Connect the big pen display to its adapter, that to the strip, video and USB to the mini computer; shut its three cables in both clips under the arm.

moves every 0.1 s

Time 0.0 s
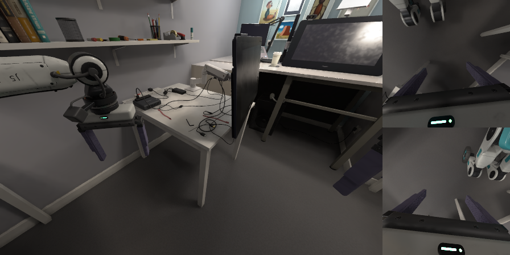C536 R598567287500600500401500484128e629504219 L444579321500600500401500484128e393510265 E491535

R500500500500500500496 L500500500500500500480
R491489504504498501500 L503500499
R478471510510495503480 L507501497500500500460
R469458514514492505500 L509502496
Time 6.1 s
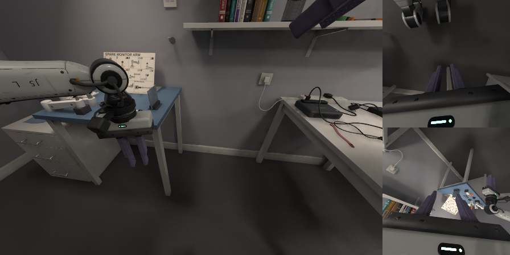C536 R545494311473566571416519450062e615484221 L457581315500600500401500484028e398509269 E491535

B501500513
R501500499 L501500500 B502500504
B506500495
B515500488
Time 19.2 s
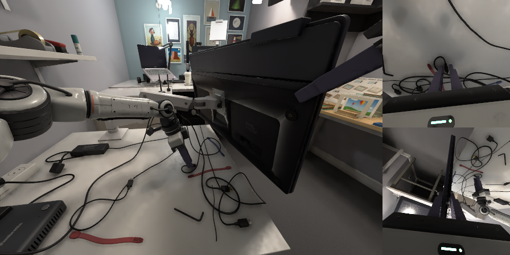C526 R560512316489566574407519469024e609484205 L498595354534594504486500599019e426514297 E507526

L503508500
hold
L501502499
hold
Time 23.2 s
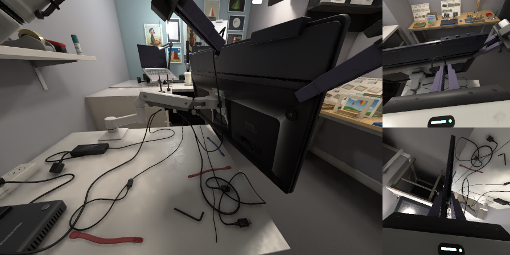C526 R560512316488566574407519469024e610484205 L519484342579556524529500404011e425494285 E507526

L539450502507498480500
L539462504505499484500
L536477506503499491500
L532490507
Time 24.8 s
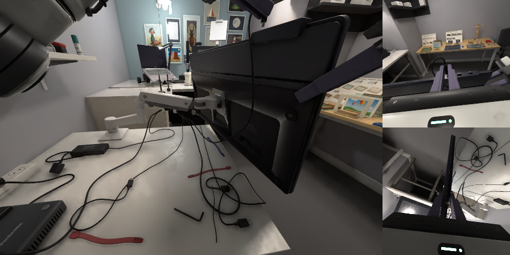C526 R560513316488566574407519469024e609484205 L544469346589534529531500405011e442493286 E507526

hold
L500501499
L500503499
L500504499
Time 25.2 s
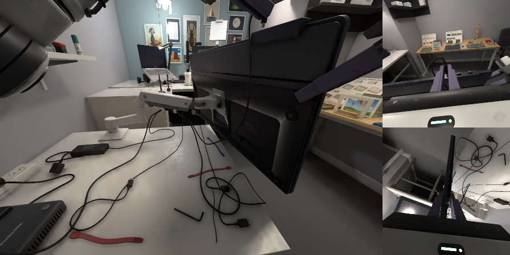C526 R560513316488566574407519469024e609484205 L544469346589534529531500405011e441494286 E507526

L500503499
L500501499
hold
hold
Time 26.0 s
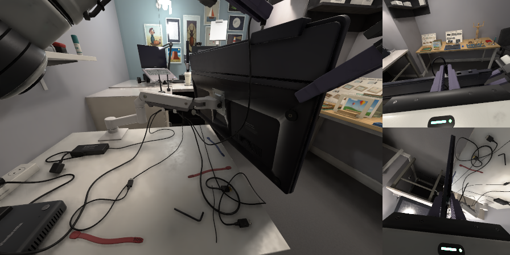C526 R560513316488566574407519469024e609484205 L544470346589534529531500405011e440494286 E507526

hold
hold
hold
L500501500
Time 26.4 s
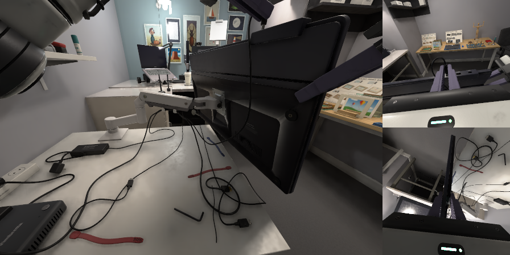C526 R560513316488566574407519469024e610484205 L544470346589534529531500405011e440494286 E507526

L499502501
L499502501
L500502500
L501502499
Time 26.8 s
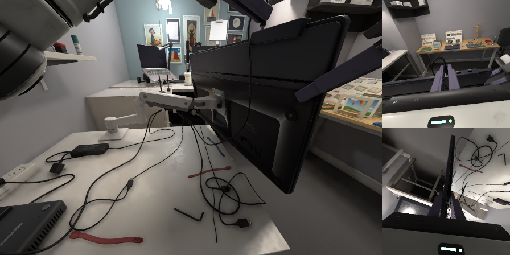C526 R560513316488566574407518469024e610484205 L544471346590534529531500405011e439495287 E507526

hold
L501502500
L501503500
L501503500
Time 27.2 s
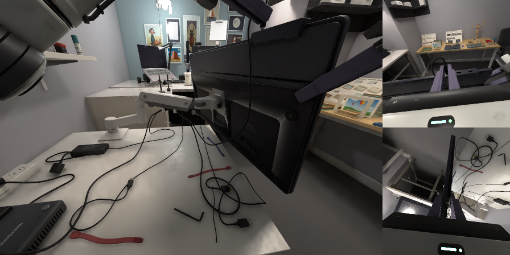C526 R560513316488566574407518469024e610484205 L544471346590533529531500405011e439495287 E507526

L501504500
L500508500
L500512500
L501513500
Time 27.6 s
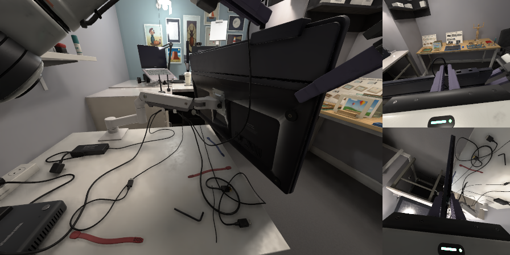C526 R560513316488566574407518469024e610484206 L544472346590532530531500405011e436496288 E507526

L501513500
hold
L501510501499500503500
L501505501
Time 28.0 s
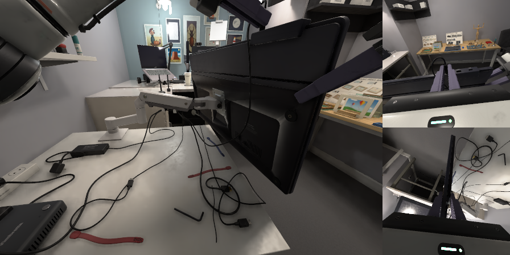C526 R560513316488566574407518469024e610484206 L544473346590531530531500405011e435497288 E507526

L501500501
L501499501
hold
R502498500
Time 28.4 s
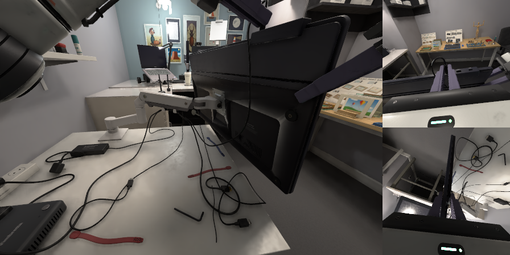C526 R560513316488566574407518469024e610484205 L544473346589534529531500405011e438495287 E507526

hold
L500499501500500500512
hold
hold
hold
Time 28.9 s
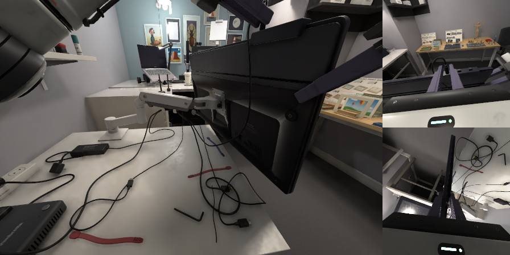C526 R560513316488566574407518469024e610484205 L544473346589534529531500405023e438495287 E507526

L497501499
L478507496
L459516494
L454530497
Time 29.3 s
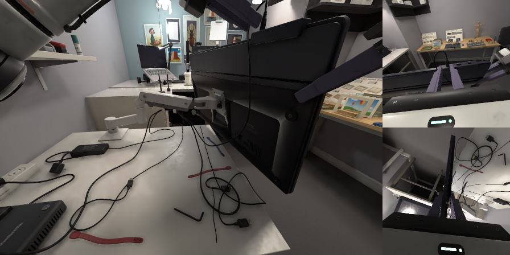C526 R560513316488566574407518469024e610484205 L534476345589534530532500405023e426498288 E507526

L462544500499500500500
L468550503490496500500e457522497
L471550505480491500500
L473547505474488500500
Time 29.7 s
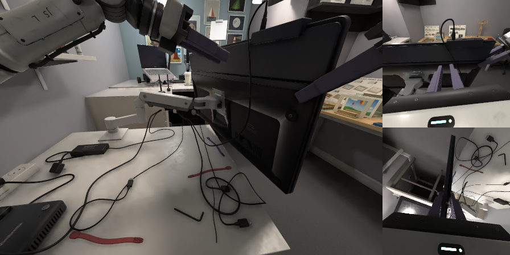C526 R560513316488566574407519469024e610484205 L519496346587537531539486409023e407507287 E507526

L474546505471487499503
L474543505471486499500
L473543505472484500507
L471542505473483500500
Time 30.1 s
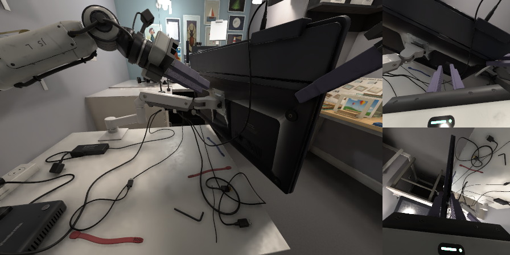C526 R560513316488566574407519469024e610484205 L507516349581549531556450434030e398511284 E507526

L470541504474482499500
L469539504474481499500e485502489
L467538504474481499506e486501489
L465536503475480499500
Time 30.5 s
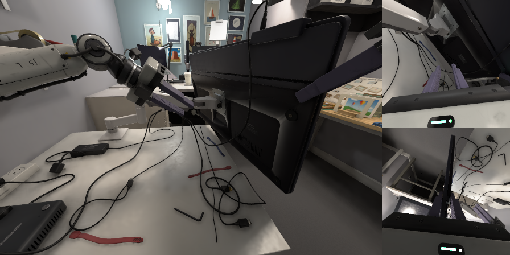C526 R560513316488566574407518469024e610484205 L493534350574560531567430476036e391513279 E507526

L463535502476479499500
L462533502477478499500
L460531502477478499506
L459529501478477499500
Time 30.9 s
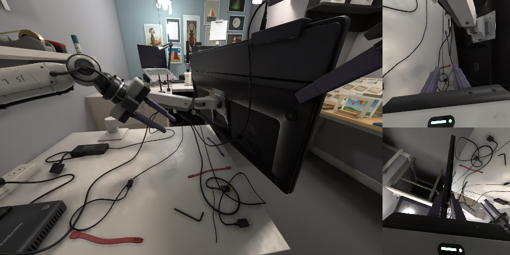C526 R560513316488566574407518469024e610484205 L477548351565569531565428525042e385515274 E507526

L458527500479476500503
L456525499479476500500
L455524499480475499503e490501487
L454522499481474499500
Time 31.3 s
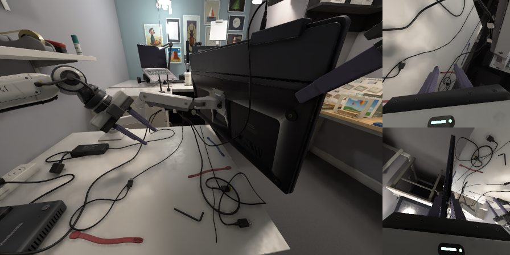C526 R560513316488566574407518469024e610484205 L457560351555578530546442567048e379517269 E507526

L454520498482474500503
L453518498483473500500
L452517498484472500503
L452515497484472500500
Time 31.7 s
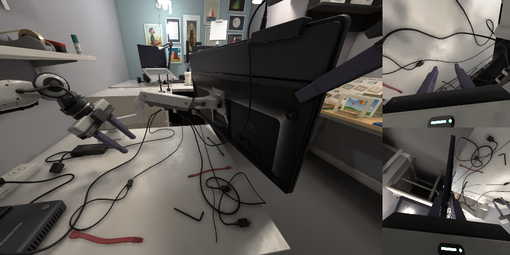C526 R560512316488566574407518469024e610484205 L436568350544585529511463592054e375519263 E507526

L452514497485472500500
L451513497486471500500e492509491
L451512496487471500500e492513493
L451511496488471501500
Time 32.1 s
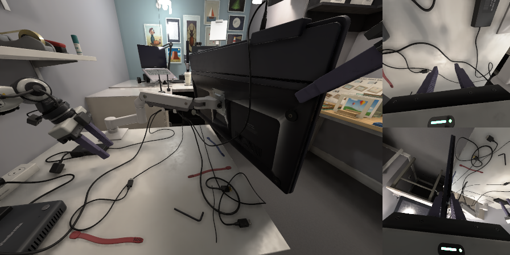C526 R560513316488566574407518469024e610484205 L415574349533591526469484594054e371523260 E507526

L450509496489470501500
L450508495490469501500
L450508495491469501500
L450506495492469501500
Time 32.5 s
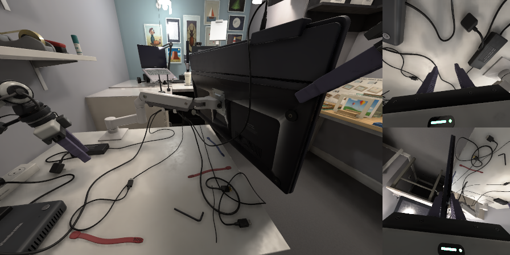C526 R560513316488566574407518469024e610484205 L393578347520595524429497571054e369526257 E507526

L450505495493469501500
L450505494494469502500
L451504494495470502500
L455503495496475502500
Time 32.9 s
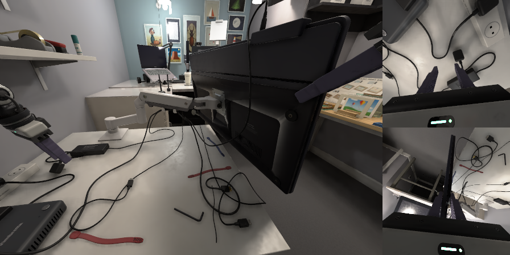C526 R560513316488566574407518469024e610484205 L370580344508597522405501531054e369527255 E507526

L462503496497481502500
L478501497499490501500
hold
hold
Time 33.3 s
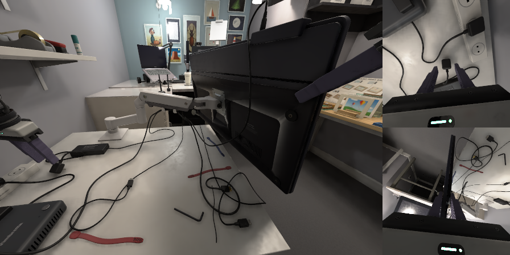C526 R560513316488566574407518469024e610484205 L360581343504598520401501514054e369527256 E507526

hold
hold
hold
L500514504500501501497
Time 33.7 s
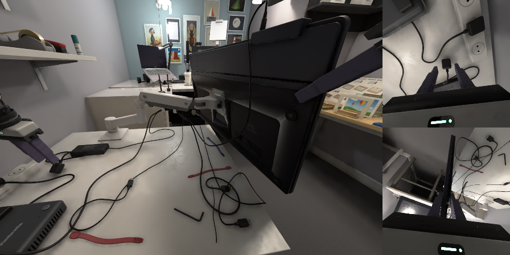C526 R560513316488566574407518469024e610484205 L360582343503598521401500514054e369527256 E507526

L501527507500502501500e500512504
L501530506e500512504
L500523504
L500512503
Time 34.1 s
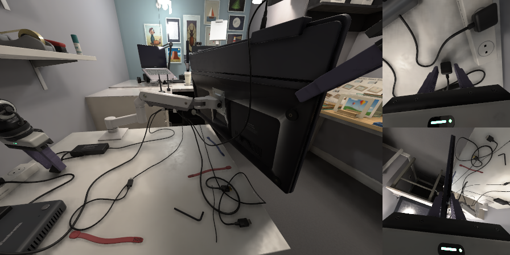C526 R560512316488566574407518469024e610484205 L360593346503598520401500516051e369530258 E507526

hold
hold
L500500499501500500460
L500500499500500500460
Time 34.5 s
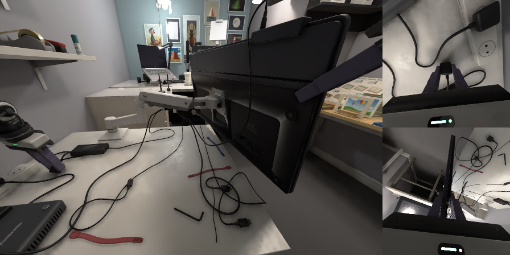C526 R560512316488566574407518469024e610484205 L360593346503598521401499515035e369531258 E507526

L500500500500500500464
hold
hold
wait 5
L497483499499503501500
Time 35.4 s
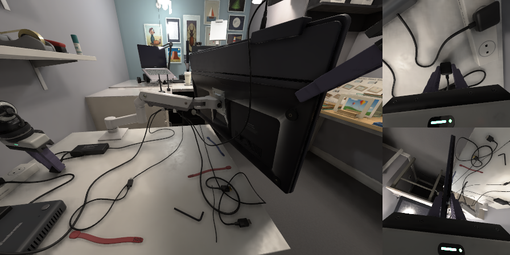C526 R560512316488566574407518469024e610484205 L360593346503598520401499516035e369531258 E507526

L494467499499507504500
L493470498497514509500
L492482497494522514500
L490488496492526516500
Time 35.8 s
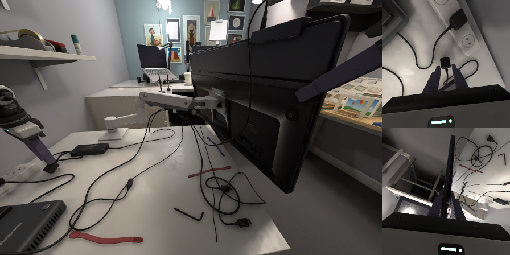C526 R560512316488566574407518469024e610484205 L357582345494599516408489537036e371526261 E507526

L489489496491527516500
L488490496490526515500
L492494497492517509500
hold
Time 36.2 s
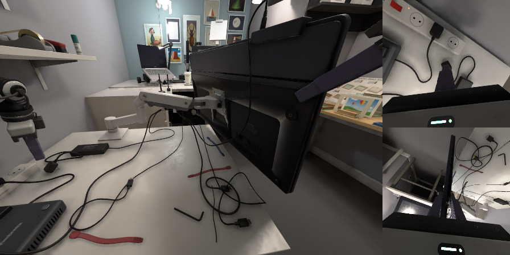C526 R560512316488566574407518469024e610484205 L353578344479598507430480569000e374523264 E507526

hold
R500500500500500500500 L500500500500499499540
L499503501503496493540
L499506502505491487540
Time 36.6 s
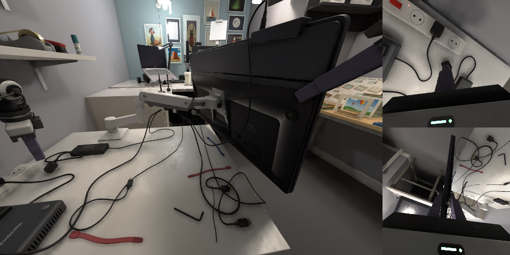C526 R560512316488566574407518469024e610484206 L353579344486599509426483565000e374524265 E507526

L498508502506489485540
L498507503506489485540
L498507503505490485536
L499505503505491487500
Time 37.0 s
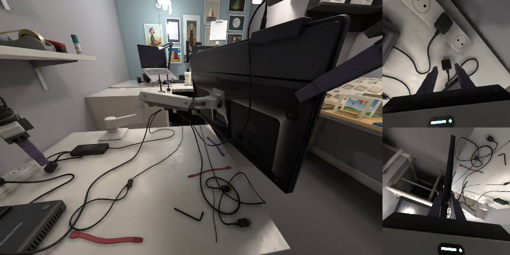C526 R560512316488566574407518469024e610484206 L352582345506598516414497551055e373527264 E507526

L499503502503495493500
hold
hold
L500499500500500500500
hold
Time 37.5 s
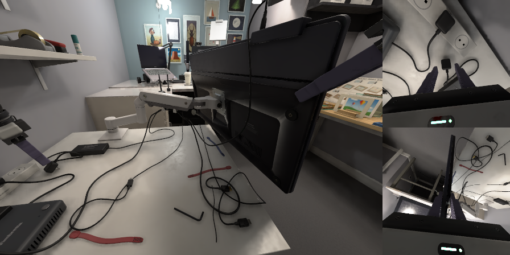C526 R560512316488566574407518469024e610484206 L352583346510598518413500549055e373528264 E507526

L500500500
L500502500500500500497
L501513501
L503523503
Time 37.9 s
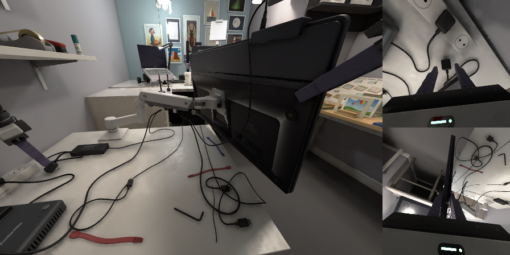C526 R560512316488566574407518469024e610484206 L352585346510598518413500549052e373529264 E507526

L503524504
L502519504
L501511502
hold
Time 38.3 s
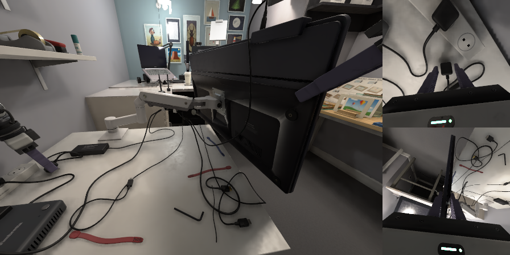C526 R560512316488566574407518469024e610484206 L353594347510598518413500549052e372531265 E507526

hold
L500500500501500500460
L500500500500500500460
L500499500500500500460
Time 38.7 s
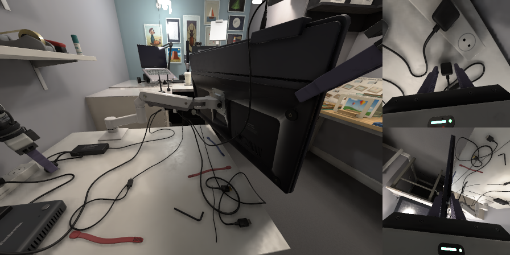C526 R560512316488566574407518469024e610484206 L353594347510598518413500549052e372532264 E507526

hold
L500500500500500500463
hold
hold
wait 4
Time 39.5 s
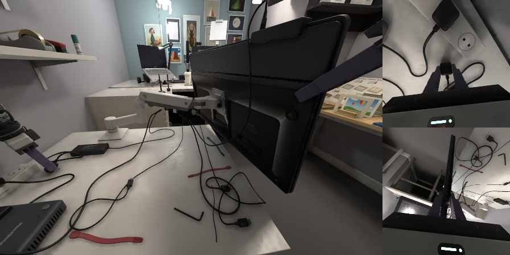C526 R560512316488566574407518469024e610484206 L353593347510598518413500549035e372531264 E507526

L498485499500503502500
L496470498499506505500
L495472498497513511500
L493483497494519516500
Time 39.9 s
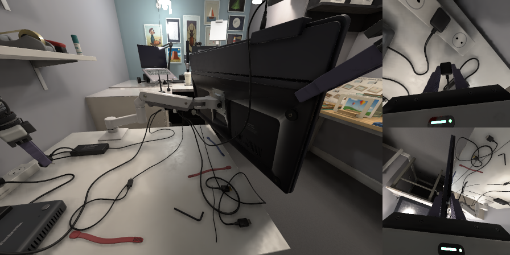C526 R560512316488566574407518469024e610484206 L351584347503599516419493558035e373528265 E507526

L492487496492522518500
L492487495491523518500
L491488494490523517500e506488505
L489489494488522516500
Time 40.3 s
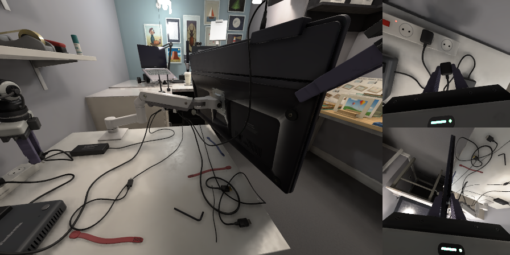C526 R560512316488566574407518469024e610484206 L348579344480598505447485583035e376523268 E507526

L488489493487522516500
L487492492486521515500
L485496491487518513500
L484501490488515510500e498505500
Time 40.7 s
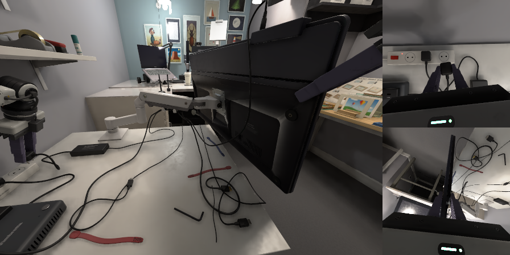C526 R560512316488566574407518469024e610484206 L342576341459591495478495597035e378521270 E507526

L489511492493508506500
L494518496498502502500
L498513499
hold
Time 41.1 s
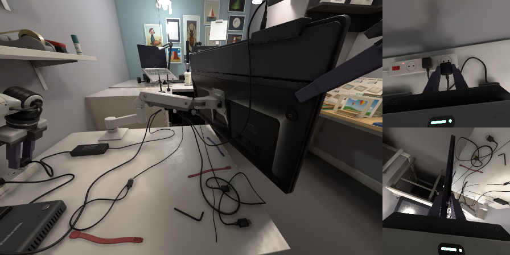C526 R560512316488566574407518469024e610484206 L339581339454588493485500599035e377524269 E507526

hold
L500500500
L498500500
L489500499
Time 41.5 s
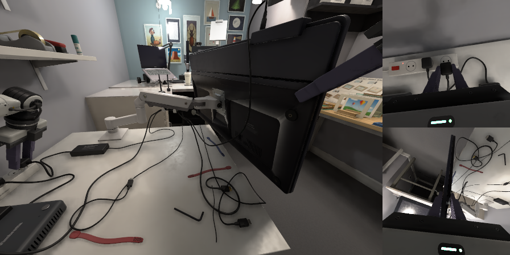C526 R560512316488566574407518469024e610484206 L338581339454588493485500599035e376524269 E507526

L481501498
L480502497
L484503498
L491503499
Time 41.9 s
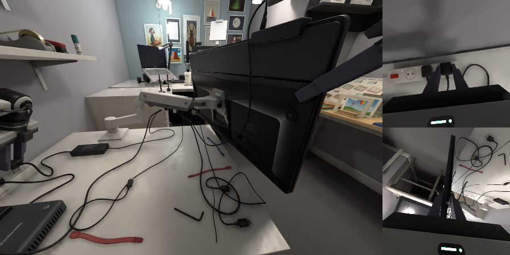C526 R560512316488566574407518469024e610484206 L330582338454589493485500599035e376526269 E507526

hold
L499501500
L500501500
L500503500
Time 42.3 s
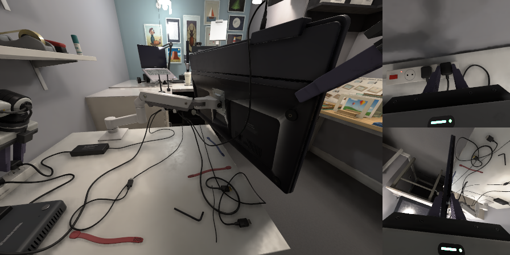C526 R560512316488566574407518469024e610484206 L330583338454588493485500599035e376526269 E507526

L500504500
L500505500
L500506500
hold
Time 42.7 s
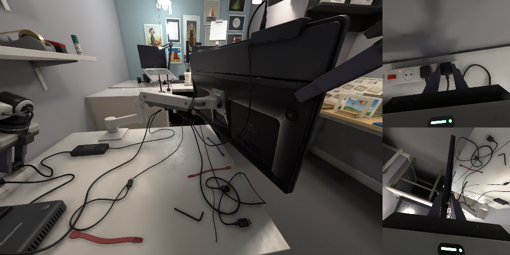C526 R560512316488566574407518469024e610484206 L330584338454588493485500599035e376527269 E507526

hold
hold
L500505500
L500508500
L500511500
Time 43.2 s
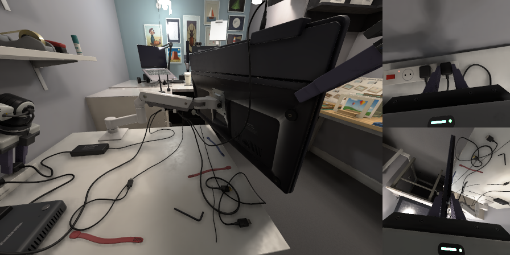C526 R560512316488566574407518469024e609484206 L330586338453588493485500599035e376527269 E507526

L500511499e498507501
L499512499e498507500
L499513499e498506499
hold
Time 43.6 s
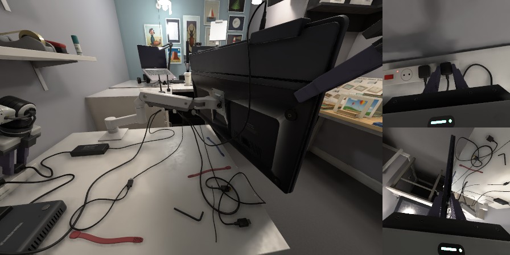C526 R560513316488566574407518469024e609484206 L330587338453588493485500599035e375529269 E507526

hold
L499505499
L500501499
hold
hold
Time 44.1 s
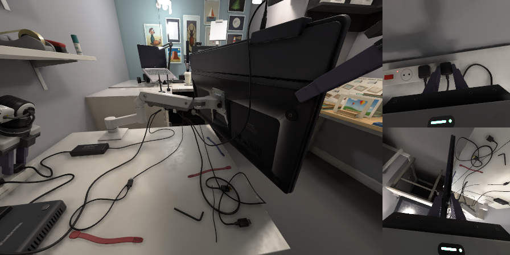C526 R560512316488566574407518469024e610484206 L330587338454588493485500599035e375529268 E507526

L500501499499500500516
hold
hold
hold
hold
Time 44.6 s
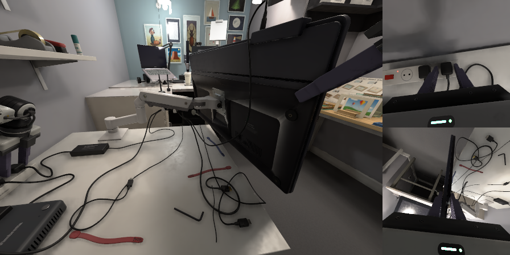C526 R560512316488566574407518469024e610484206 L330587337454588493485501599051e375529269 E507526

hold
L503497501
L520485502500500499500
L539474504500501498500
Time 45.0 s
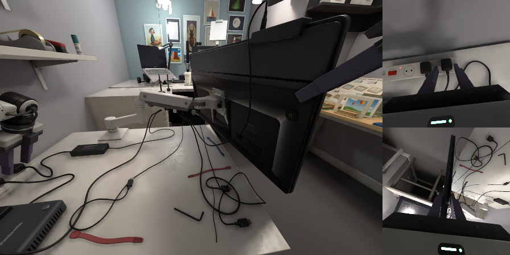C526 R560512316488566574407518469024e610484206 L336583338454589493486501599051e376528269 E507526

L552476504500501495500
L560484502500501492497
L564490501500501491497
L565493500499501491500e507492506
